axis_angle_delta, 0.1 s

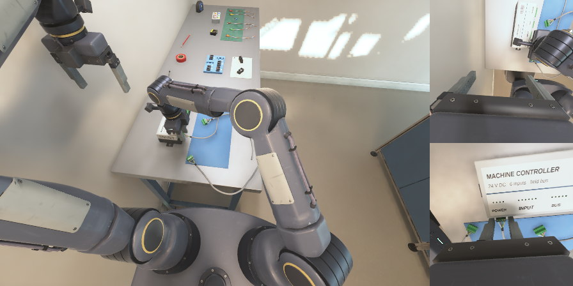R 438 191 894, 0 -14 -99, 100 -1 0, 29. L 375 346 1173, 0 0 -100, 0 -100 0, 110. Camera 42 11 1472, 54 7 -84, 13 -99 0

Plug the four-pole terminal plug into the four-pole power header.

right position: -0.1 0.0 0.0; gripper: 3.5
left position: 0.0 0.0 0.0; rotation: 0.60 -0.71 0.38 0.1
